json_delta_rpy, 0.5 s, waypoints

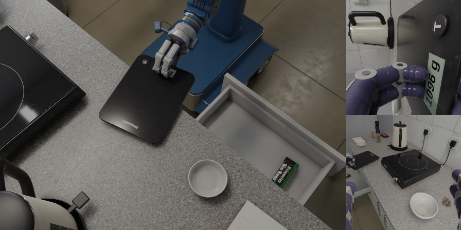R 603 -317 1236, 56 76 -33, 82 -55 14, 126, tips 0 -75 146, 12 74 147, -12 74 147. L 614 272 945, 96 19 -22, -21 -4 -98, 6, tips 0 40 147, 12 17 120, -12 17 121. Camera 920 618 1656, -32 -31 -90, -68 74 -2

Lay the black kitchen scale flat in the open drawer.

{"right": {"position": {"x": -0.5, "y": -0.4, "z": 0.0}, "rotation": {"roll": 0.0, "pitch": 0.0, "yaw": -0.1}}, "left": {"position": {"x": -1.2, "y": -0.2, "z": 2.4}, "rotation": {"roll": 0.0, "pitch": -0.2, "yaw": 0.0}, "grip": 0.00, "thumb": {"thumb_x": 0.0, "thumb_y": -13.8, "thumb_z": -2.0}, "index": {"index_x": 0.0, "index_y": 11.6, "index_z": -18.6}, "middle": {"middle_x": 0.0, "middle_y": 11.5, "middle_z": -17.8}}}
